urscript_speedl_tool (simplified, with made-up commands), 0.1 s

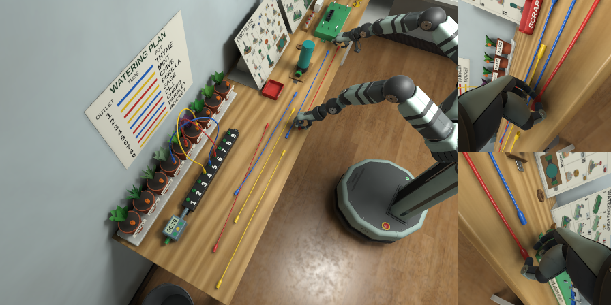R 605 1131 1296, 15 94 30, -89 0 45, 11, tips 15 23 90, 14 56 91, 6 36 62, -9 34 55. L 323 1142 757, -16 94 -30, 89 1 -46, 2, tips 15 -28 90, 16 -47 92, 5 -38 53, -8 -36 47. Base. Camera 1151, -1 88 48, 100 1 0

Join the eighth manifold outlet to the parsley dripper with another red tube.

right: speedl(in_tool([0.019, 0.007, 0.036, 0.00, 0.00, 0.00]), a=5)
right: rq_move(220)
right: set_thumb([0.000, 0.000, 0.000])
right: set_index([0.000, 0.000, 0.000])
right: set_middle([0.000, 0.000, 0.000])
right: set_ring([0.000, 0.000, 0.000])
left: speedl(in_tool([0.000, 0.000, 0.000, 0.00, 0.00, 0.00]), a=5)
left: rq_move(255)
left: set_thumb([0.000, 0.000, 0.000])
left: set_index([0.000, 0.000, 0.000])
left: set_middle([0.000, 0.000, 0.000])
left: set_ring([0.000, 0.000, 0.000])
set_base([0.000, 0.000, 0.00])
